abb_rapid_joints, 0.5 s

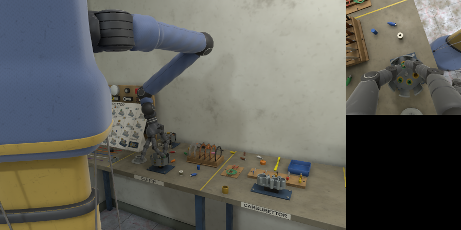R joints 89 47 -130 116 -71 -12 35, 502 -391 104, -21 -25 -95, -56 82 -10, 60, tips 0 -14 177, 15 11 178, -15 126 155. Torso joints 927. Base. Camera -859 -368 632, 97 -7 -22, -8 -100 -4
MoveAbsJ [88.9,46.7,-130.1,115.8,-71.5,-12.4,35.0], vmax, fine, tool0;
g_MoveTo 60.4;
Set_thumb [0.0,-14.1,176.5];
Set_index [15.2,11.4,178.5];
Set_middle [-15.2,126.2,155.4];
Set_torso [927.4];
Set_base [0.0,0.0,0.0];

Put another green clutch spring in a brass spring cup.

MoveAbsJ [86.7,46.1,-130.2,113.9,-70.1,-13.7,34.0], vmax, fine, tool0;
g_MoveTo 45.9;
Set_thumb [0.0,-6.4,173.5];
Set_index [15.2,-0.5,173.6];
Set_middle [-15.2,125.9,155.5];
Set_base [-0.1,0.0,0.0];
